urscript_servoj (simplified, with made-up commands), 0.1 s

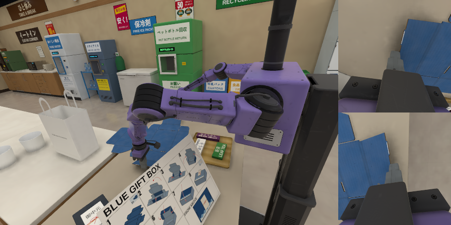R joints 91 34 48 55 -52 -42 10, 687 -329 54, 36 8 -93, 25 -97 1, 0. L joints 107 30 33 85 -50 -54 66, 539 251 47, 0 1 -100, 25 -97 -1, 0. Torso joints 813. Base. Camera 59 687 637, 50 -75 -43, -85 -52 -9
right: servoj([1.5895, 0.5862, 0.8451, 0.9640, -0.9089, -0.7379, 0.1681])
right: rq_move(255)
left: servoj([1.8686, 0.5179, 0.5717, 1.4855, -0.8748, -0.9344, 1.1523])
left: rq_move(255)
set_torso([0.813])
set_base([0.000, 0.000, 0.0000])

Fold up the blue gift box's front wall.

right: servoj([1.6542, 0.6018, 0.8401, 1.0575, -0.9532, -0.7612, 0.2601])
right: rq_move(254)
left: servoj([1.9043, 0.5016, 0.6025, 1.4999, -0.8440, -0.9800, 1.1866])
left: rq_move(254)
set_torso([0.812])
set_base([0.000, 0.000, -0.0003])
